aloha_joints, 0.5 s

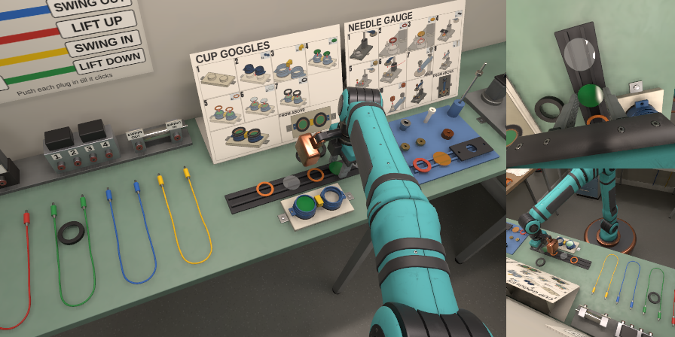R joints 23 5 102 0 73 -116, 651 -245 27, 0 0 -100, -100 -6 0, 45. Camera 152 186 821, 56 -21 -80, -30 -95 3
[0.394, 0.089, 1.775, 0.002, 1.274, -2.023, 0.41]

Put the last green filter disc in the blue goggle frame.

[0.392, 0.071, 1.750, 0.002, 1.318, -2.021, 0.35]
